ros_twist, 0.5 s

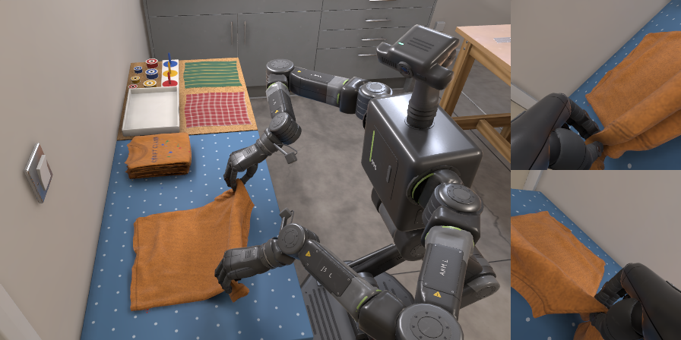R 469 -106 910, 22 4 -97, 96 18 22, 0, tips 11 47 122, 17 55 126, 3 57 126, -12 49 122, -27 51 110. L 518 181 881, 22 -4 -97, -96 19 -23, 0, tips 12 -45 122, 17 -59 126, 4 -59 125, -12 -52 122, -28 -54 109. Base. Camera 565 726 1714, -13 -74 -66, -99 16 2

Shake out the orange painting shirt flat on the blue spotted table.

right_twist: {linear: {x: -0.037, y: 0.000, z: -0.021}, angular: {x: -0.02, y: 0.08, z: 0.01}}
right_gripper: {position: 0.000}
right_thumb: {thumb_x: 0.000, thumb_y: 0.000, thumb_z: 0.000}
right_index: {index_x: 0.000, index_y: 0.000, index_z: 0.000}
right_middle: {middle_x: 0.000, middle_y: 0.000, middle_z: 0.000}
right_ring: {ring_x: 0.000, ring_y: 0.000, ring_z: 0.000}
right_little: {little_x: 0.000, little_y: 0.000, little_z: 0.000}
left_twist: {linear: {x: -0.032, y: 0.000, z: -0.013}, angular: {x: 0.02, y: 0.08, z: -0.02}}
left_gripper: {position: 0.000}
left_thumb: {thumb_x: 0.000, thumb_y: 0.000, thumb_z: 0.000}
left_index: {index_x: 0.000, index_y: 0.000, index_z: 0.000}
left_middle: {middle_x: 0.000, middle_y: 0.000, middle_z: 0.000}
left_ring: {ring_x: 0.000, ring_y: 0.000, ring_z: 0.000}
left_little: {little_x: 0.000, little_y: 0.000, little_z: 0.000}
cmd_vel: {linear: {x: 0.000, y: 0.000}, angular: {z: 0.000}}
